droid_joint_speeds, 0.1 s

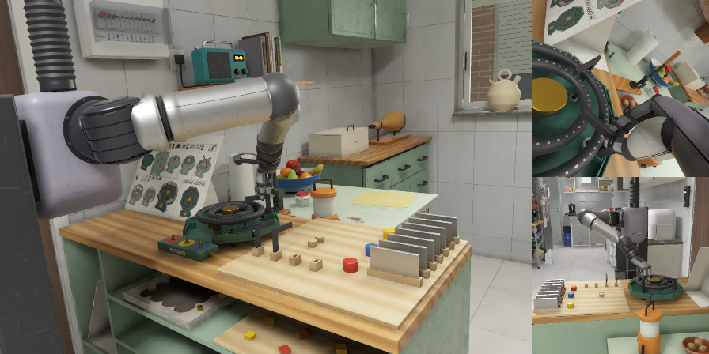R joints 101 35 60 89 -78 -28 6, 563 -22 103, -4 9 -99, 72 69 3, 1, tips 12 32 105, 20 45 106, 5 46 105, -8 36 47. Torso joints 838. Base. Camera -287 -789 390, 74 65 -20, 65 -76 -8

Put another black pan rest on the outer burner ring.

[0.01, -0.01, -0.03, 0.00, 0.02, 0.03, -0.01, 1.00, 0.000, 0.000, 0.000, 0.000, 0.000, 0.000, 0.000, 0.000, 0.000, 0.000, 0.000, 0.000, 0.006, 0.000, 0.000, 0.00]
